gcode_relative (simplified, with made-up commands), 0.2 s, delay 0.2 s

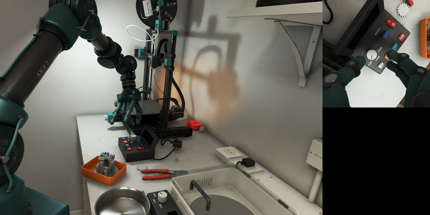R 594 -49 126, -22 -34 -91, -97 13 19, 36, tips 0 -28 144, 35 103 129, 12 26 146, -12 26 146, -35 103 129. Camera -227 -487 493, 89 35 -30, 39 -92 9

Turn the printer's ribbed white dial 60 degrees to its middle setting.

G91 G1 X1.3 Y0.9 Z-11.7 A0.0 B0.0 C0.0 S36.1
